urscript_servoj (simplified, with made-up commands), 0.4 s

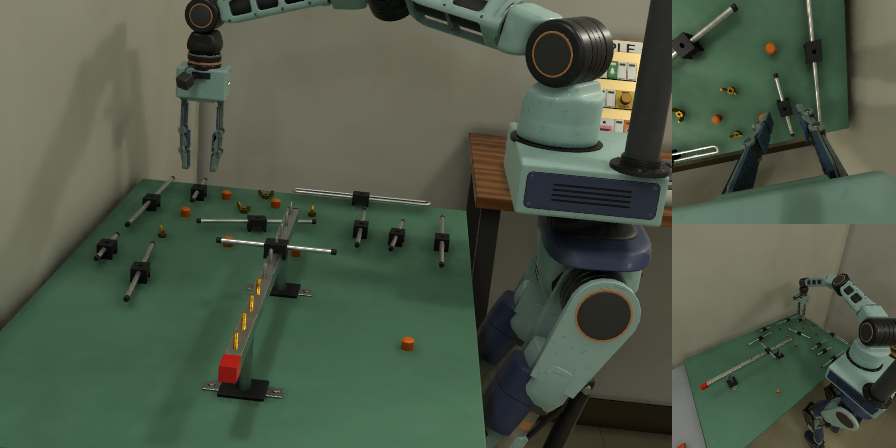R joints 37 78 47 43 -48 72 -97, 668 -254 83, 1 0 -100, 100 3 1, 42. Torso joints 398. Base. Camera 274 1699 658, 6 -94 -33, -99 -9 8
servoj([0.6453, 1.3563, 0.8124, 0.7473, -0.8351, 1.2598, -1.7010])
rq_move(177)
set_torso([0.398])
set_base([0.000, 0.000, 0.0000])

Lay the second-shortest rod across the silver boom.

servoj([0.6336, 1.3657, 0.8080, 0.7196, -0.8384, 1.2711, -1.7198])
set_base([0.000, 0.000, -0.0001])
